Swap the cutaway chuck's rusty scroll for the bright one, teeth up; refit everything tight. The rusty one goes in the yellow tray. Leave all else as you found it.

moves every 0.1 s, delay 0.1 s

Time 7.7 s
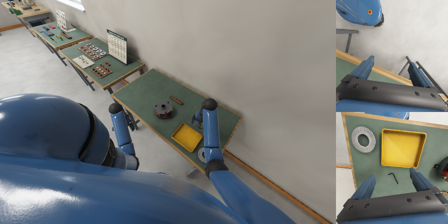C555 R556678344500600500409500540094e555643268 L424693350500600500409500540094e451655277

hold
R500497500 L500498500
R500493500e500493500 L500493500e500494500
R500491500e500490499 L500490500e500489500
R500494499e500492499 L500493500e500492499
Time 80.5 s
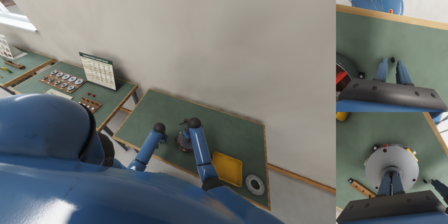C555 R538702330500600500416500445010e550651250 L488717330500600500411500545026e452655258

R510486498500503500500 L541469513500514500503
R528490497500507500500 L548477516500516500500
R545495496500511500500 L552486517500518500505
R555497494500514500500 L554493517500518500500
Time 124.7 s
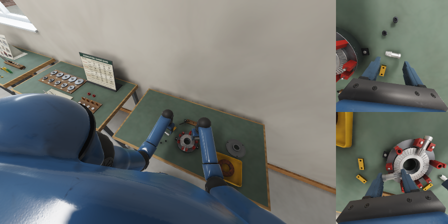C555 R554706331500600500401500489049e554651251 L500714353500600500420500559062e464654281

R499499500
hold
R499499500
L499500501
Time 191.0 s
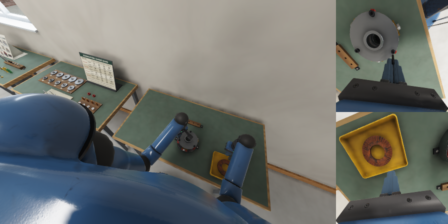C555 R601701302500600500414500551000e561655234 L520694332500600500412500453006e466655276

L500505497500490500500
L501507497500488500500
L501507498500491500500
L500505499
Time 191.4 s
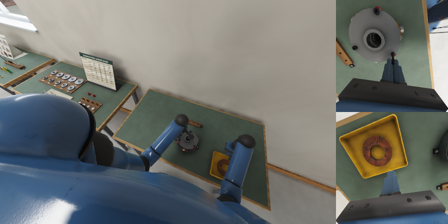C555 R601700302500600500414500551000e561655234 L520697331500600500420500440006e465655275

L499503500
L499501501500499500500
L499500500500497500500
L499500499500496500500
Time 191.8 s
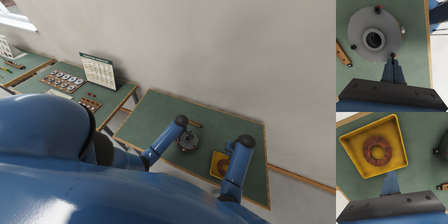C555 R601701302500600500414500551000e561655234 L520698331500600499421500438006e465655275

L499500499500500500500
L500500499500504500500
L501500499500505500500
L501500499500505500500
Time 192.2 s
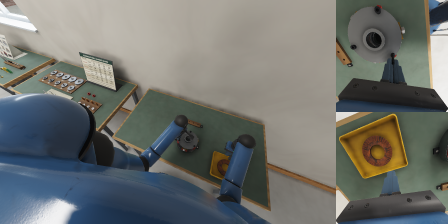C555 R601701302500600500414500551000e561655234 L520698331500600500421500439006e465655275

L501500500500501500500
L501500500500497500500
L500500501500495500500
L500500501500495500500
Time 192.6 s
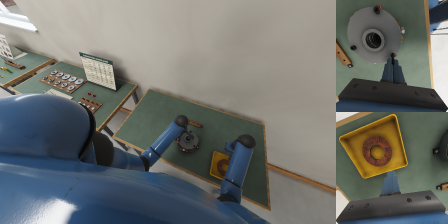C555 R601700302500600500414500551000e561655234 L520698331500600500421500439006e465655275

L500500501500499500500
L499500501500503500500
L500500500
L500501500501504500500
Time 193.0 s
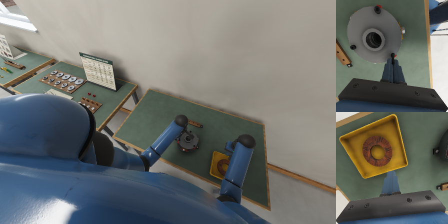C555 R601701302500600500414500551000e561655234 L520698331500600499421499439006e465655275

L503501501501523500500
L504501502500540500500
L503501501500530500500
hold
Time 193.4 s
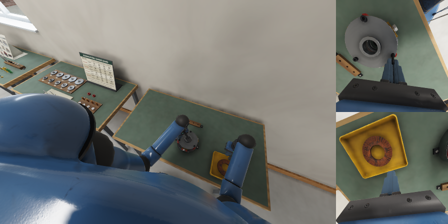C555 R601700302500600500414500551000e561655234 L521698332500600500404500472006e466655276

L500501500499503500500
hold
hold
L501501500500513500500
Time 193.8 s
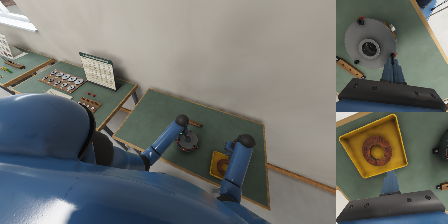C555 R601701302500600500414500551000e561655234 L521698332500600500403500476006e466655276

L503501501500524500500
L502501501499518500500
hold
hold
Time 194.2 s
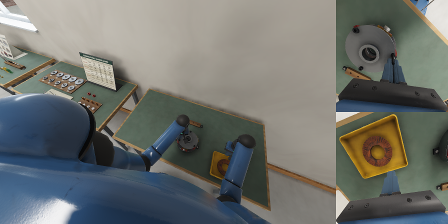C555 R601700302500600500414500551000e561655234 L522698332500600500400500498006e466655277

L500501500500498500500
L499501500500494500500
L499501500500493500500
L499500500500493501500
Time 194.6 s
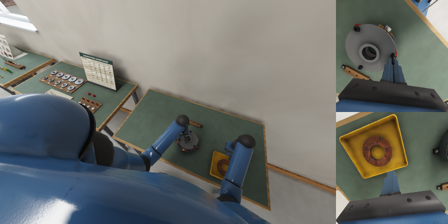C555 R601701302500600500414500551000e561655234 L522698332500600500400500492006e466655276

L499495500500495500500
L500490501500496500500
L507489506500491500500
L516491513500483500500
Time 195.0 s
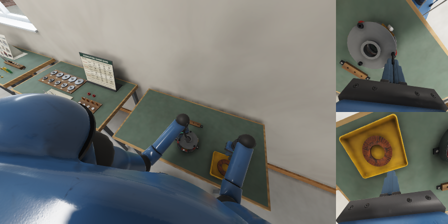C555 R601701302500600500414500551000e561655234 L522696332500600500401500484006e466654276

L525495521500472500500
L531498526500465500500
L532499527500465500500
L527500523500469500500
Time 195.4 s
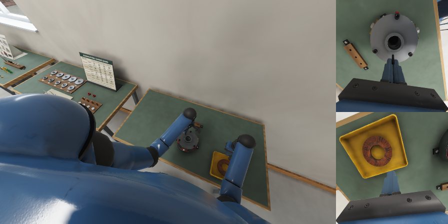C555 R601700302500600500414500551000e561655234 L533694342499600499418499443006e476651286

L519499516501478499500
L511499509501487499500
L504499504501494500500
L500499500500498500500
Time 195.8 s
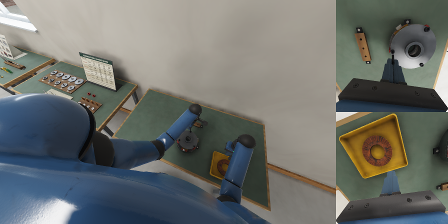C555 R601701302500600500414500551000e561655234 L541694348500600500438500421006e484647293

hold
L500500500
L500500500500501500500
L501500500500505500500
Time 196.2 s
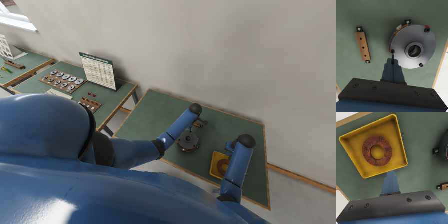C555 R601701302500600500414500551000e561655234 L541694348500600500439500421006e484647293

L502501500500510500500
L503503500500518500500
L504504501501526500500
L505504501501527499500
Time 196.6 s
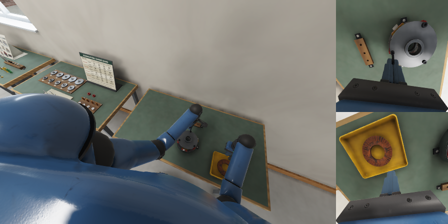C555 R601701302500600500414500551000e561655234 L542695348500600500423500436006e485646293

L504504500500523499500
L503504500500514500500
L501505500500506500500
L500503501500502500500
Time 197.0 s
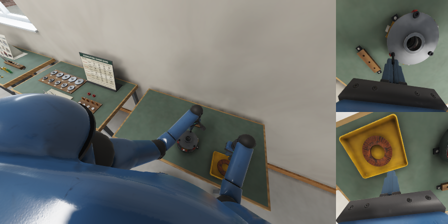C555 R601701302500600500414500551000e561655234 L544697348500600500408500460006e485646294

hold
L499500501500498500500
L498500500501496500500
L499500500501499500500
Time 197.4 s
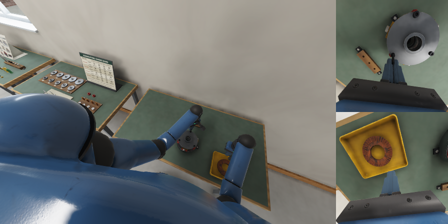C555 R601701302500600500414500551000e561655234 L544698349501600500408501460006e485646294

L499501499500503501500
L500501499500505501500
L501500499500505500500
L501500500500501500500
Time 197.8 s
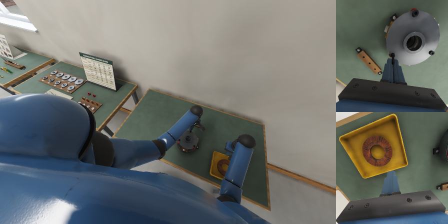C555 R601701302500600500414500551000e561655234 L544698348500600500407500464006e485646293

L501500500500497500500
L500499501500495500500
L500499501500495500500
L499500501500499500500
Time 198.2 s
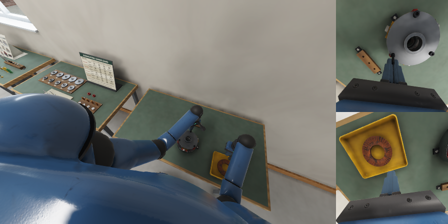C555 R601700302500600500414500551000e561655234 L544698348500600500408500460006e486646294

L499500501500503500500
hold
L500501500501504500500
L503502500501523500500
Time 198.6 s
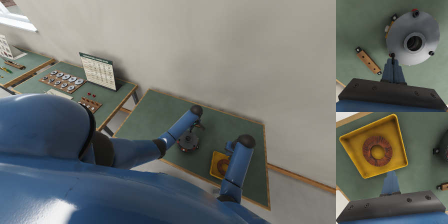C555 R601701302500600500414500551000e561655234 L544698348500600499407500462006e486646294

L505501501500540500500
L503501501500530500500
L501501500
hold
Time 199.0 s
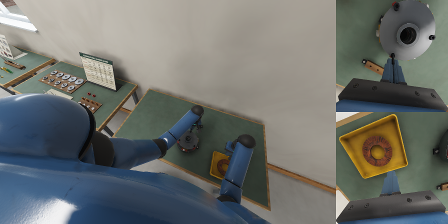C555 R601701302500600500414500551000e561655234 L545698349500600500400500502006e487645295

L500501500500500500500
hold
L500501500500504500500
L502501500500522500500
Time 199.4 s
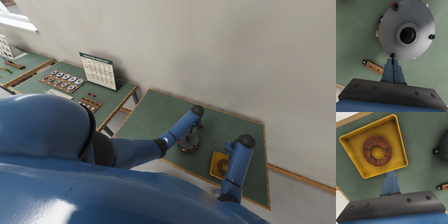C555 R601701302500600500414500551000e561655234 L545698349500600500400500504006e487645295

L505501499500542500500
L505501498500552500500
L505501497500553500500
L500500501500498500500
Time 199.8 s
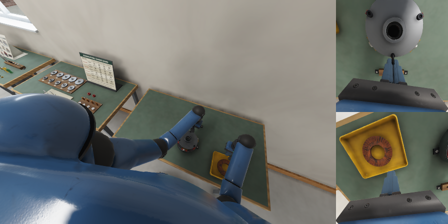C555 R601701302500600500414500551000e561655234 L547698348500600500421500561007e488645295

hold
L499500501
hold
hold
L501500500500510500500
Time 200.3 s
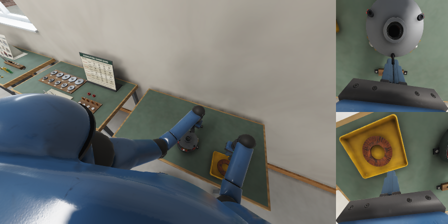C555 R601701302500600500414500551000e561655234 L547698348500600500414500551006e488645295

L502500499500520500500
L502500499500523500500
L502500498500523500500
L502500498500516500500
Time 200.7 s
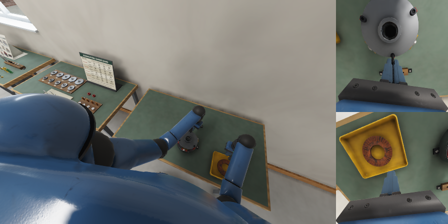C555 R601700302500600500414500551000e561655234 L548698348501600500428500569008e488645295

L501500499
hold
hold
L501500499500499501500
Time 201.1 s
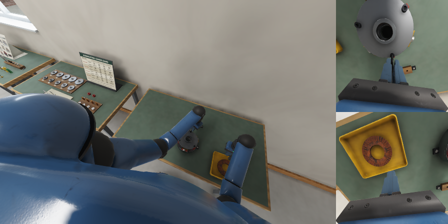C555 R601700302500600500414500551000e562655234 L548698348501600500437501577010e488645294

L500500500500494501500
L500500500500489500500
L499500501500485500500
L499500501500487500500
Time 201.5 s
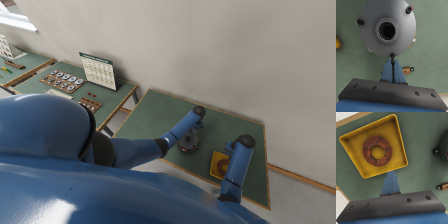C555 R601701302500600500414500551000e561655234 L548698348500600500429500570007e488645294

L499499501500492500500
L499493500500496500500
L499487498500496500500
L500489489500488500500
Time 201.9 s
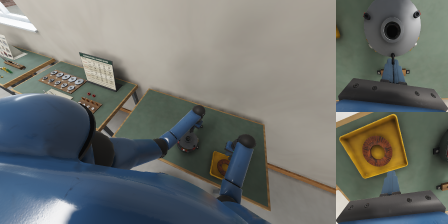C555 R601701302500600500414500551000e561655234 L547697348500600500419500559006e488645295

L500493478500477500500
L499497466500466500500
L499499459500457500500
L498500458500456500500
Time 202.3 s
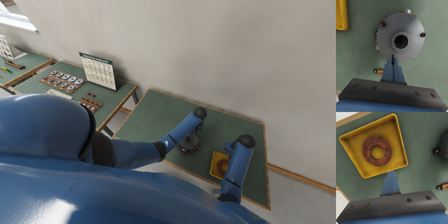C555 R601701302500600500414500551000e561655234 L547694339501600500404500528006e485647289

L499500462500460500500
L499500473499471500500
L500500484499482500500
L500500493500491500500
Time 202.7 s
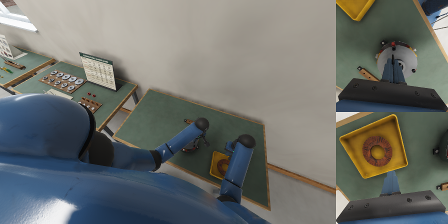C555 R601700302500600500414500551000e561655234 L546694323500600501404500472006e480651281

L500500498500497500500
hold
hold
L501500500500505500500
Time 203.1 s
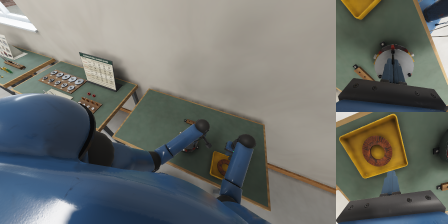C555 R601701302500600500414500551000e561655234 L546694321500600500407500464006e479651280

L502501500500510500500
L503502499500518500500
L504504498500525500500
L504504498500526500500
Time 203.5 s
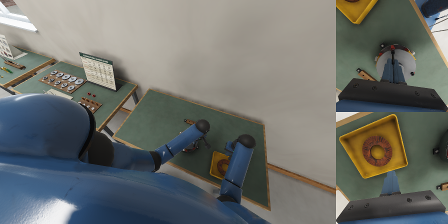C555 R601701302500600500414500551000e561655234 L547694321500600500402500479006e480651280

L503504499500522500500
L502505499500514500500
L501505499500506500500
L500503500500502500500
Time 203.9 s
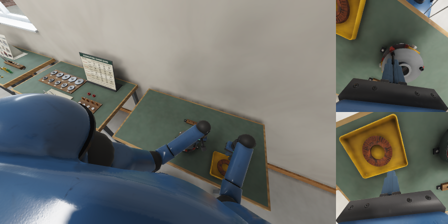C555 R601701302500600500414500551000e561655234 L549697320500600500401500511006e481651280

L500502501500500500500
L499502501500497500500
L498502500500496500500
L498502500501499500500
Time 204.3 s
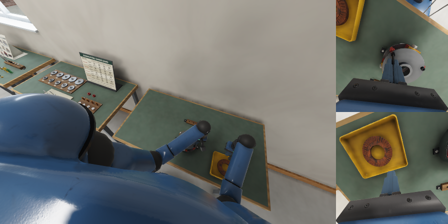C555 R601700302500600500414500551000e561655234 L549697321500600500401500512006e481651281

L499502499500503501500
L500502499500505501500
L500502498500504500500
L500503499500500500500
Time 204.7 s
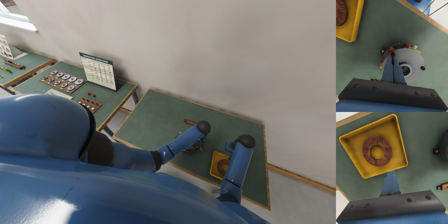C555 R601701302500600500414500551000e561655234 L549697320500600500401500515006e481651280

L500503499500496500500
L500503500500494500500
L500502501500495500500
L500500502500499500500
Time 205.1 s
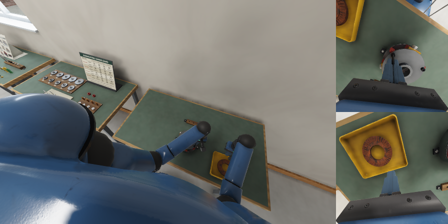C555 R601700302500600500414500551000e561655234 L549698320500600500401500511006e481651280

L500500502500503500500
hold
L500501500501504500500
L502501499501523500500
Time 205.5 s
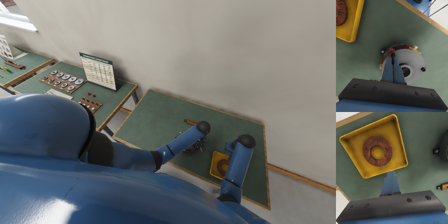C555 R601700302500600500414500551000e561655234 L549698320500600499401500513006e481651281

L504501499501540500500
L503501499500530500500
hold
hold
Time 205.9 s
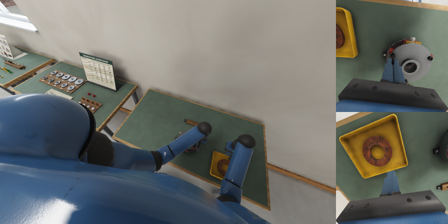C555 R601701302500600500414500551000e561655234 L550698320500600500414500551006e481651280

hold
L501501500500514500500
L502501499500528500500
L502501498501531500500
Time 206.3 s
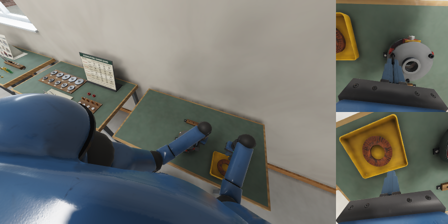C555 R601701302500600500414500551000e561655234 L551698319500600499420500560006e482651281

L502501498501532500500
L502501497500534500500
L501501497500534500500
L501501496500534500500
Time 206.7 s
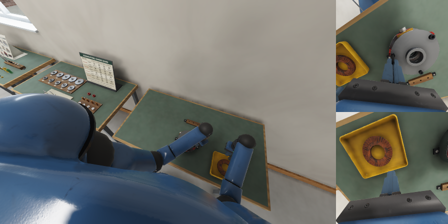C555 R601701302500600500414500551000e561655234 L552698318500600500458500591006e482651280

L500501496500535500500
L500501496500535500500
L499501496500535500500
L498501496500535500500
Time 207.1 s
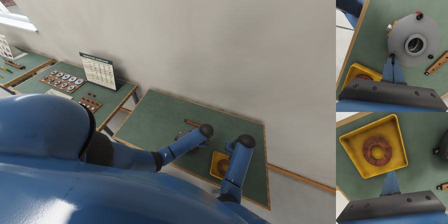C555 R601701302500600500414500551000e561655234 L552698316500600500510500600006e482651279

L498501497500534500500
L497501497500534500500
L497501497500535500500
L496501497500535500500
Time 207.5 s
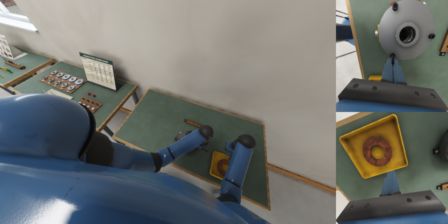C555 R601701302500600500414500551000e561655234 L551698315500600500559500581006e481651279

L496501498500535500500
L496501498500535501500
L495501499500534501500
L495501499500534500500
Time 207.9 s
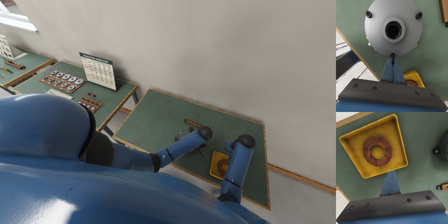C555 R601700302500600500414500551000e561655234 L550698313500600500592500539006e479652278

L495501500500535500500
L495501501500536500500
L500500500500498500500
hold
